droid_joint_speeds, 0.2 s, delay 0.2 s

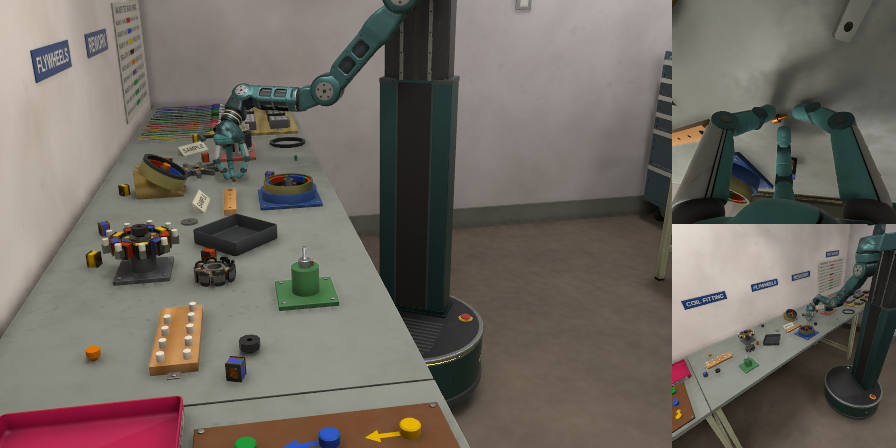R joints 79 34 58 45 -75 123, 279 -468 800, 19 15 -97, -91 40 -12, 23, tips 0 -20 153, 18 10 153, -17 10 152. Torso joints 671. Base. Camera 1907 550 1321, -87 -36 -34, -38 93 -2

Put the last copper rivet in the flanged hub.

[-0.27, -0.23, 0.63, -0.69, 0.07, 0.45, 0.84, 0.000, 0.000, 0.000, -0.010, -0.001, -0.001, 0.000, 0.000, 0.000, 0.000, 0.000, 0.000, 0.00]
